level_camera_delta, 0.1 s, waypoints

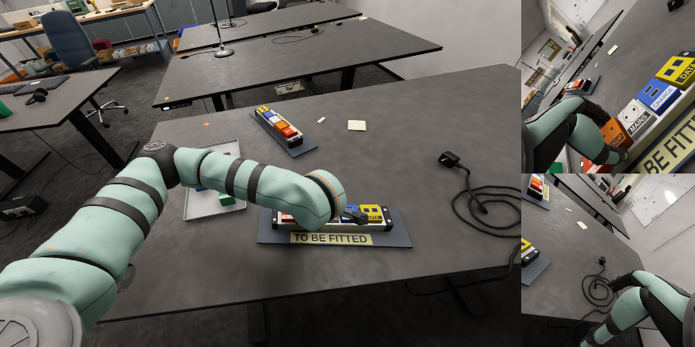R 389 321 133, 0 100 0, 42 0 91, 81, tips 13 -10 103, 18 89 104, 3 90 105. L 64 444 278, -1 100 -1, -9 -1 -100, 40, tips 13 -9 104, 17 -62 106, 3 -62 106. Base. Camera 501, -10 73 68, 99 13 0

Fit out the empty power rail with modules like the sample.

R500500500500500500500 L500500499501500500501t500501500i500500500m500500500 B500500500
